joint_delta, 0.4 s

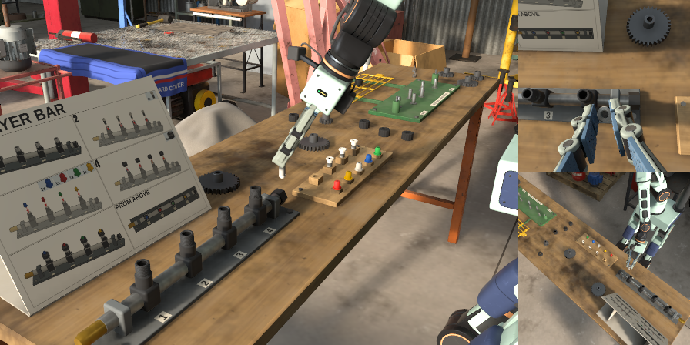R joints 29 30 51 137 -108 22 -80, 466 132 156, 45 14 -88, 27 -96 -1, 18. Torso joints 380. Base. Camera 15 924 528, 49 -77 -41, -84 -54 1

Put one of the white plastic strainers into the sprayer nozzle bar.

R464513505492492509500482 B500500500
